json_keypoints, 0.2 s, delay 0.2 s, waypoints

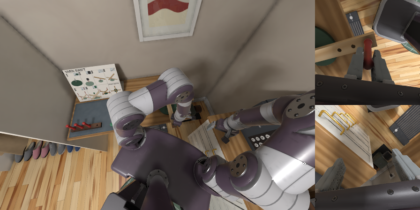R 325 -230 244, -1 1 -100, 0 100 1, 94. L 312 19 142, 0 7 -100, -99 -13 -1, 21. Base. Camera 34 26 879, 43 20 -88, 42 -91 -1
{"right": {"points": [326.3, -231.2, 364.3, 325.4, -286.6, 243.5, 325.2, -172.6, 245.1]}, "left": {"points": [311.8, 11.0, 262.2, 291.5, 16.7, 142.3, 331.8, 22.0, 142.7]}, "base": [0.0, 0.0, 0.000]}

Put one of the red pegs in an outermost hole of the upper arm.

{"right": {"points": [325.9, -229.6, 364.3, 325.5, -286.1, 244.1, 325.4, -172.1, 244.6]}, "left": {"points": [311.1, 12.4, 261.7, 301.3, 18.6, 141.9, 321.3, 21.3, 142.1]}, "base": [0.4, 0.1, -0.001]}
